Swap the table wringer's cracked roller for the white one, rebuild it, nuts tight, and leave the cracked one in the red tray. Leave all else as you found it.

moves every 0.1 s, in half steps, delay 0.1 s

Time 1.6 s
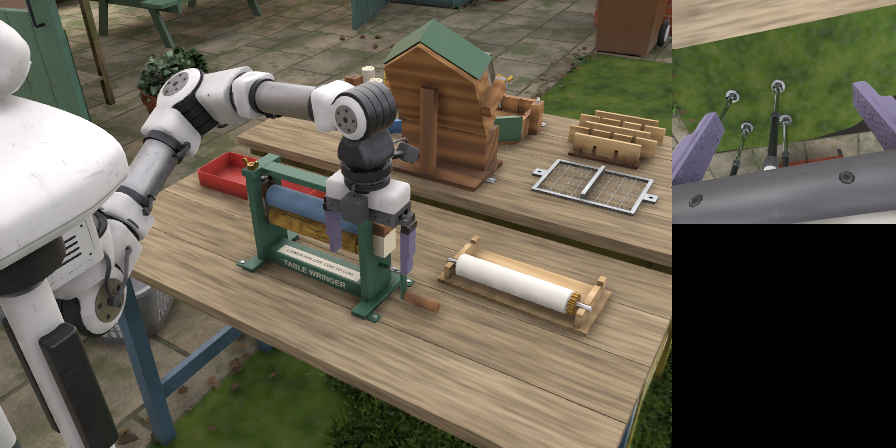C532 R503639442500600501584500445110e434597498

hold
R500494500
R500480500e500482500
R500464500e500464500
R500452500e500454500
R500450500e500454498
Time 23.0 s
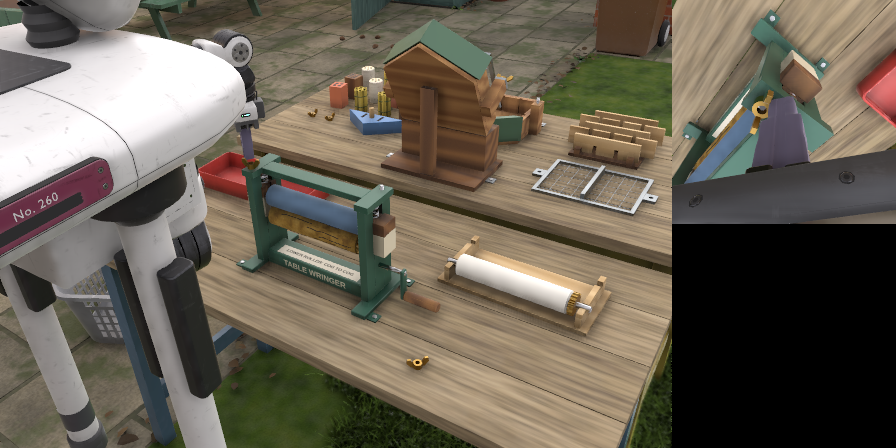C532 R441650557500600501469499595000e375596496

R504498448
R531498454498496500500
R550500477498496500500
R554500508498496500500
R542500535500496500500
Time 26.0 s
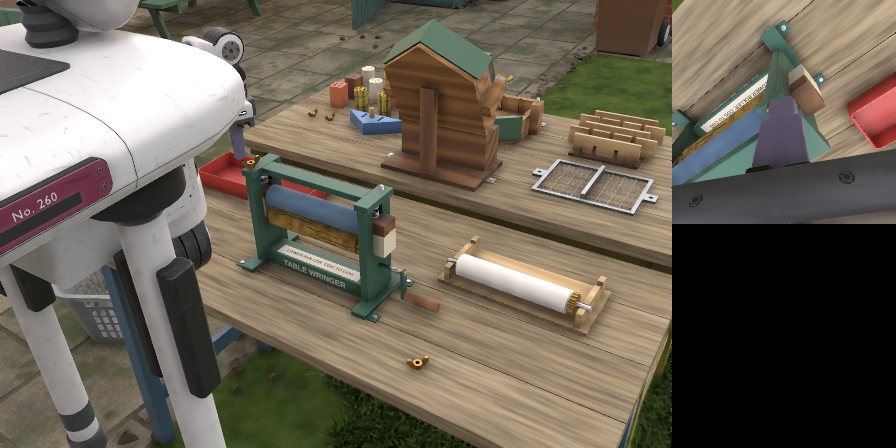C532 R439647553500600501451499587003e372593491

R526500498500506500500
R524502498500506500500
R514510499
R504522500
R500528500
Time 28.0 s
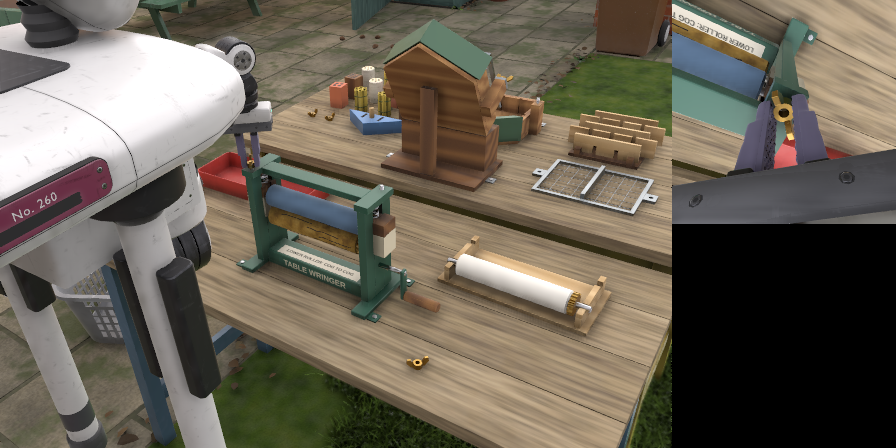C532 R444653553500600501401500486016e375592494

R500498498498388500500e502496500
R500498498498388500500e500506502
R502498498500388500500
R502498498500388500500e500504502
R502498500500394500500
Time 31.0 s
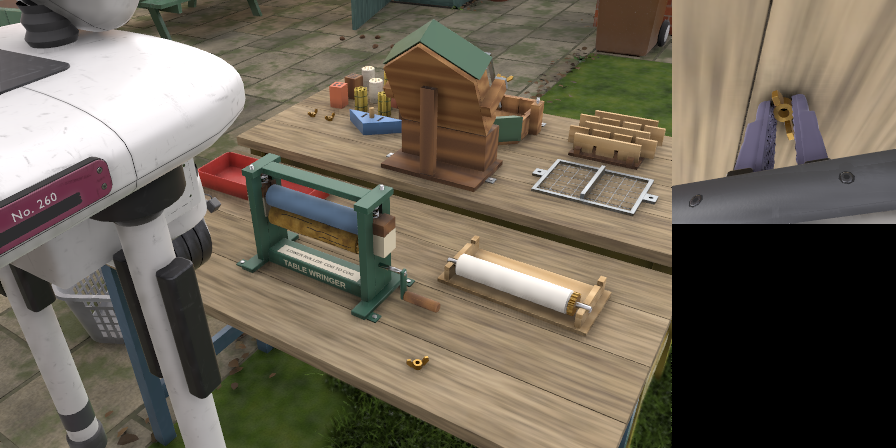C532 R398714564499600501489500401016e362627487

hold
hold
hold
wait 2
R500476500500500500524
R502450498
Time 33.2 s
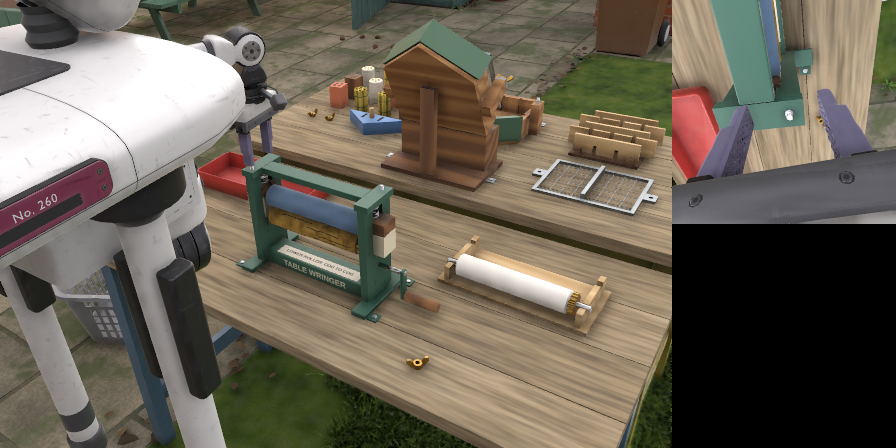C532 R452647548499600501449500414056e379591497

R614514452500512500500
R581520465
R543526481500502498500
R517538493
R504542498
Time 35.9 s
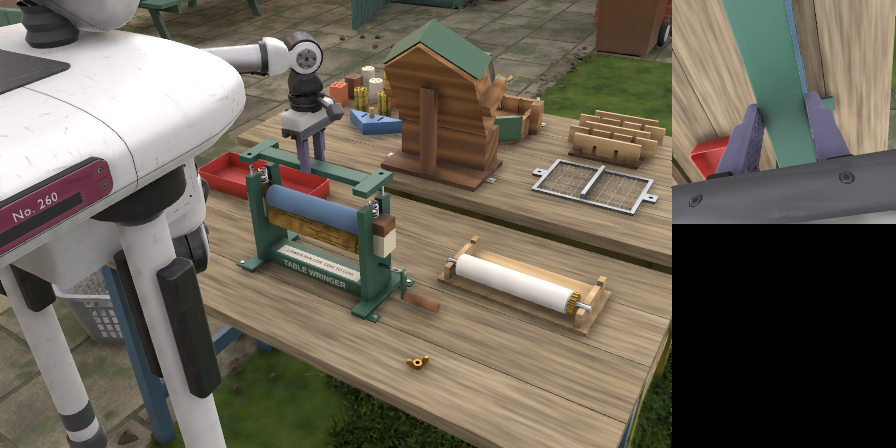C532 R477648538500600501441501419036e393590505

R428478473
R406500465
R406540467
R418576472
R434600475
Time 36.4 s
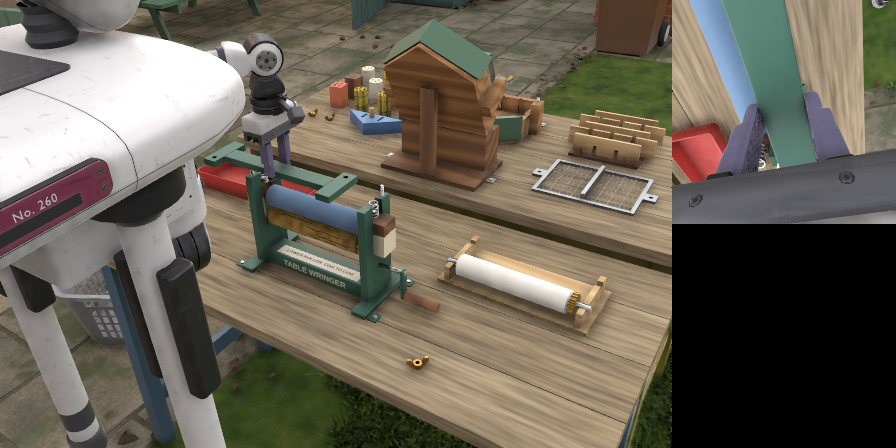C532 R458648531500600502441501419036e375595495

R443606480
R451610483e460562473
R459614485
R465616488
R469616490
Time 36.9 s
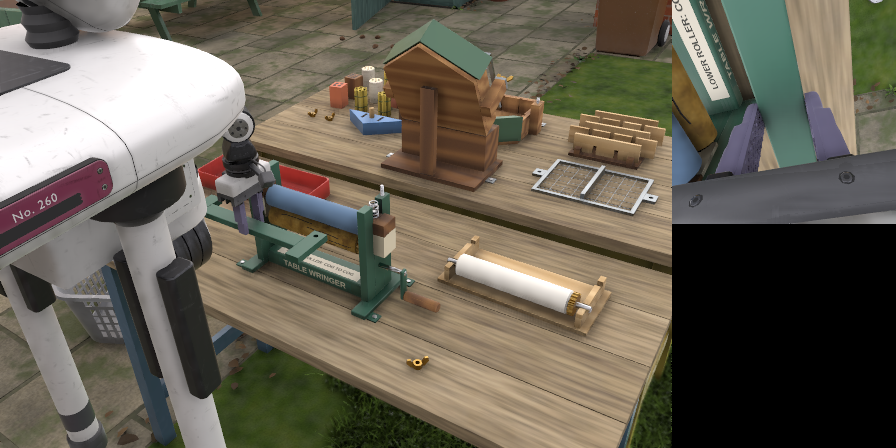C532 R443679526499600501441501419036e362610487

R476612492
R482604495
R490584497
R498560498
R500536498
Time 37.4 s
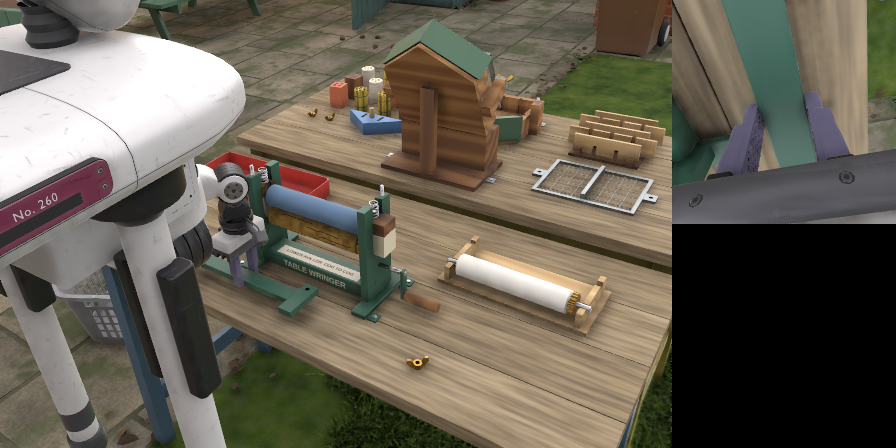C532 R437708525499600501441500419036e360625485

R500524500500500500520
R500512500
hold
hold
hold
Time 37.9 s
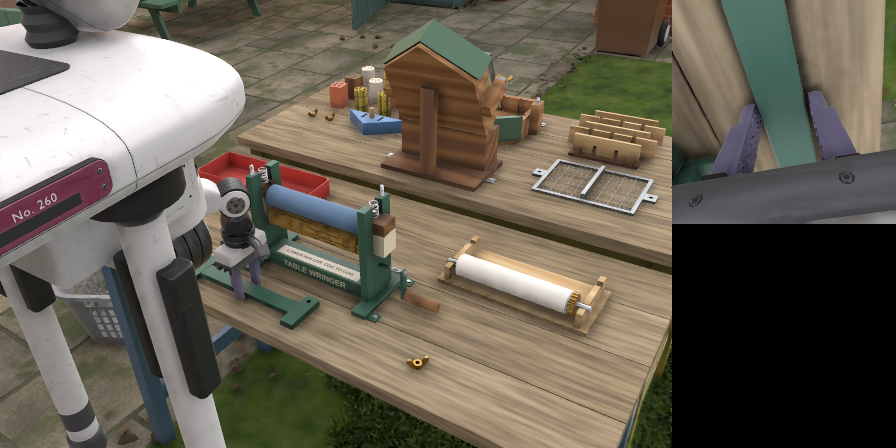C532 R437715524499600501441500419048e361628486

hold
hold
hold
R500472500500500500508
R498446502500504500500
R488434501504524502500
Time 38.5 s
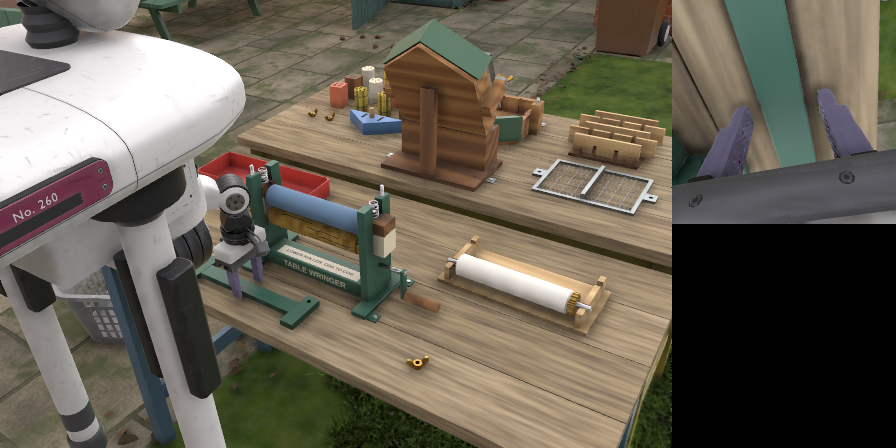C532 R437711524499600501441501419057e360627485

R478432502506548506500e487446483
R472424506509576509500e486438475
R471418512513594509500
R473420518518602507500
R478424523518604503500
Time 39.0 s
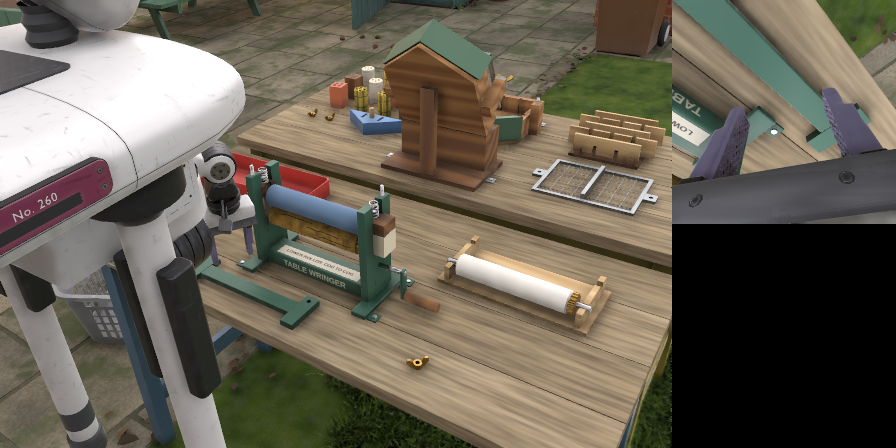C532 R431690526496599511405500468064e357611479

R484430527516606501500
R490434533516606497500
R495438538517604493500e479512456
R501444540515600491500e482532473
R507450545513600489500e492546499
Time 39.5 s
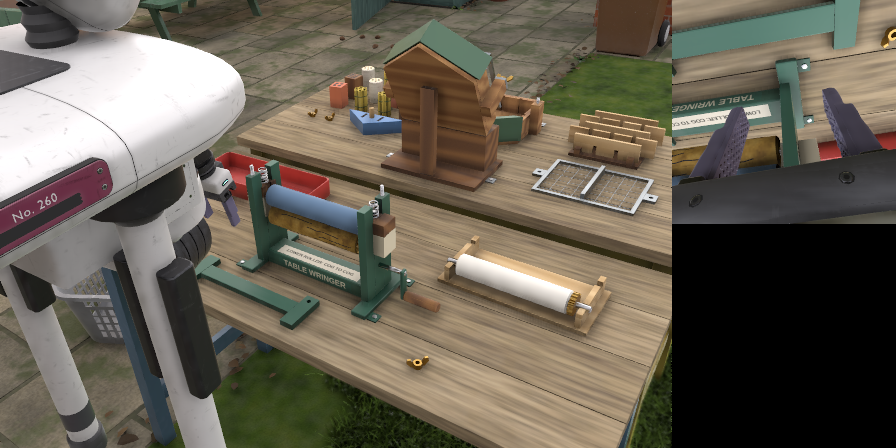C532 R428672534515597521420500560064e350605465

R511456549511600487500
R516464555507602484500
R522472560505604484500
R529480566501606482500
R535490573499604482500
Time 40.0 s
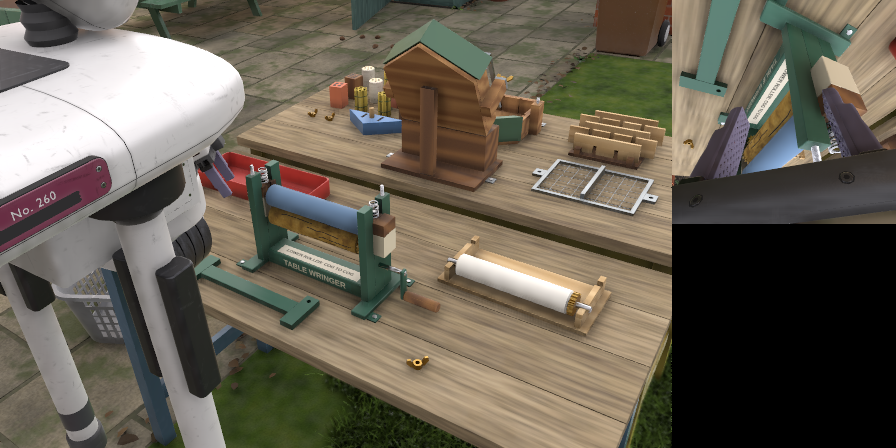C532 R432662549540591499503500600064e353617474

R535502571497586486500
R534514562497564492500
R527526540500536496500
R523536514
R516540497
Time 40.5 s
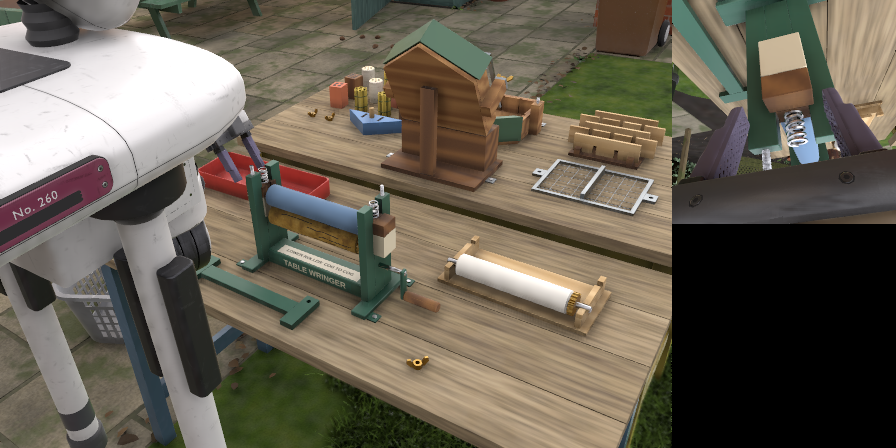C532 R441664563541586471559499581064e375623500

R515538491500500502500
R509526493
hold
hold
hold
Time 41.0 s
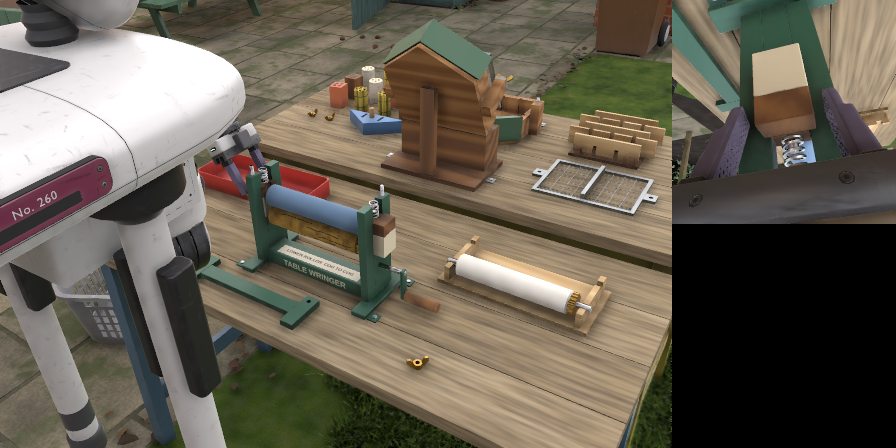C532 R444671562540587471559500581064e376627501

R500500500502500500460
R500500500500500500460
R500500500500500500460
R500500500500500500460
R500500500500500500460
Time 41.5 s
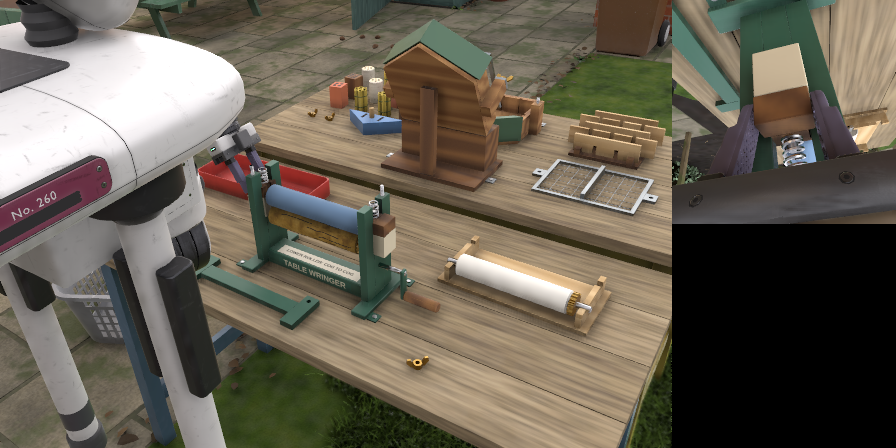C532 R444671562540587471559500581043e376627501

R500500500500500500490
R500500500500500500490
R500492500500500500490
R500480500
R500466500
R500456500
R500452500
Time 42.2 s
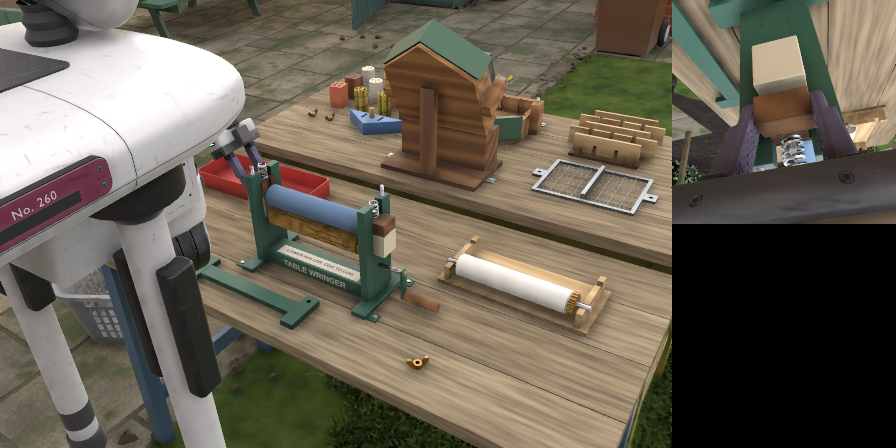C532 R444667562540587471559500581043e376625501

R500450500
R500450500
R500452500
R500470500
R500488500
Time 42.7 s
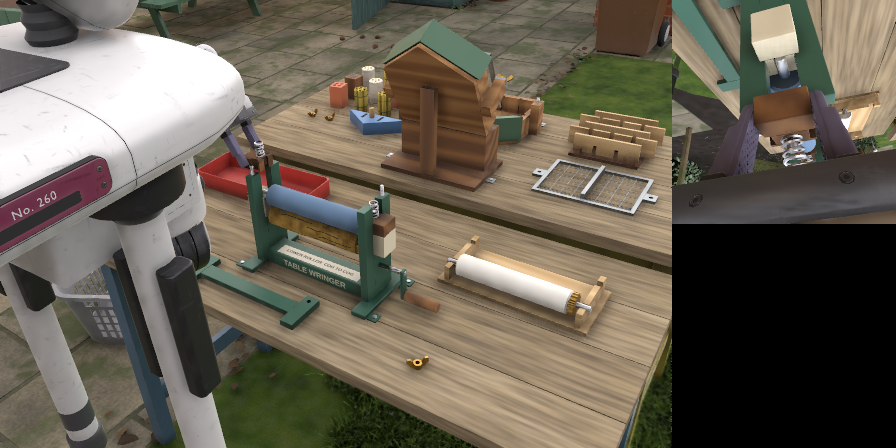C532 R444654562540587471559500581043e376619501

hold
hold
R471504520500492500500
R441512542500480500500
R422538557500460500500
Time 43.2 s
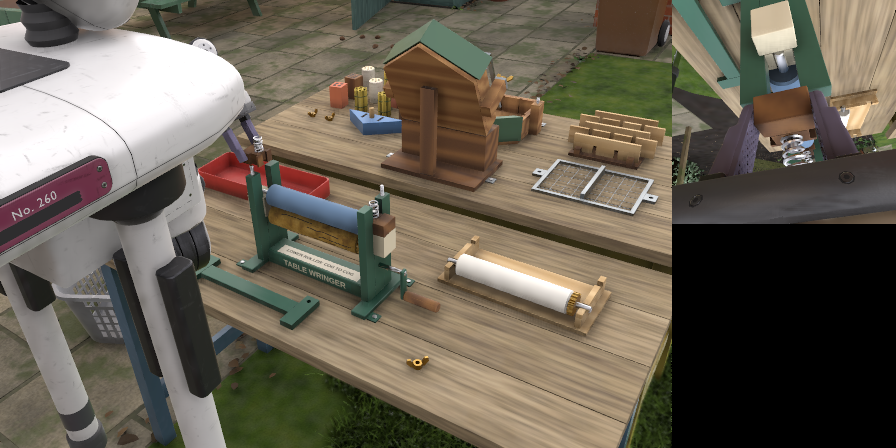C532 R442652563541587472557500582043e376618501

R418566560500444500500
R424586559500432500500
R430600553500424500500
R435608548500422500500
R437612544502422500500
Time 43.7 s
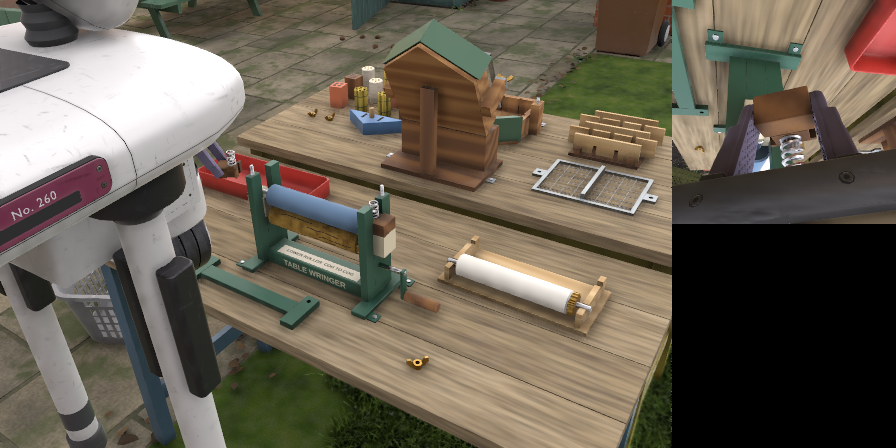C532 R421670579550587496508500600043e368627494

R441614544502428502500
R443612540500436500500
R454598533500452500500
R464582526500470500500
R481564515502486502500
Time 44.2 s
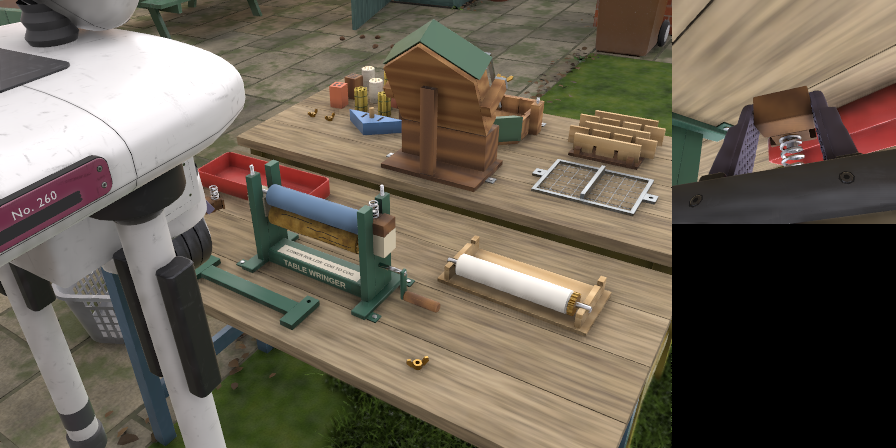C532 R405700590543587525449501586043e364640487

R494552504
R500538500500500500500
R502526500500500500521
R500512500
hold
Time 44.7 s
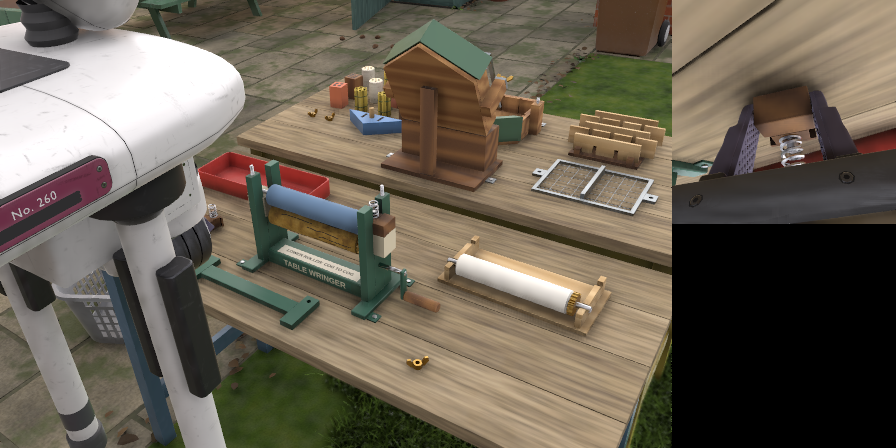C532 R402713592541587528444500583043e366646487

hold
hold
hold
hold
hold
R492478495
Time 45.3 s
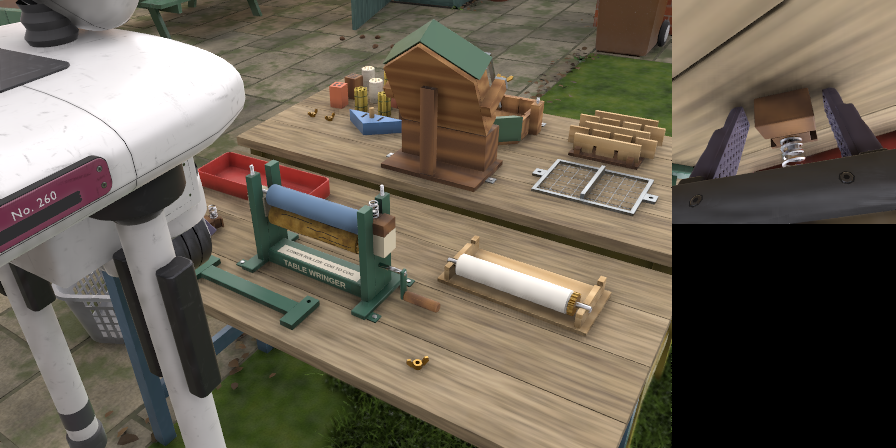C532 R402713591541587528444500583064e366647487

R487458485
R500450466500502500500
R522452445498504502500
R543446423495510508500
R555438406491518511500
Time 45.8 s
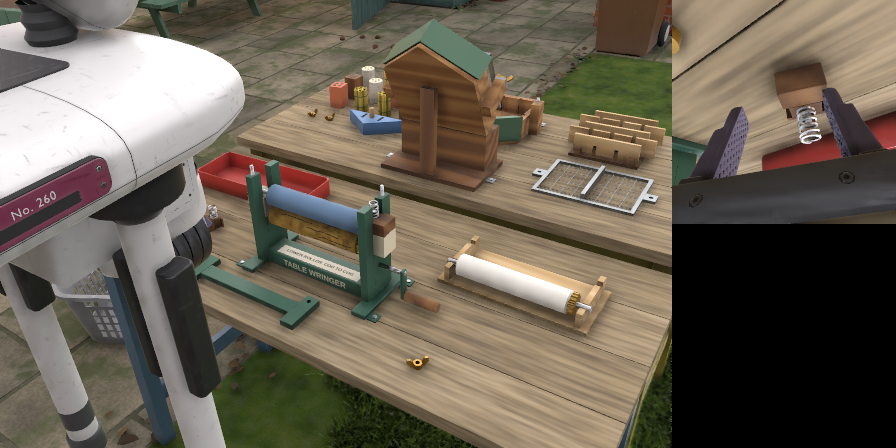C532 R403704584540587527445499584064e360642481

R561434396489524515500
R561432394489526519500
R565432396488528523500
R567434398490530523500
R569434403490532525500
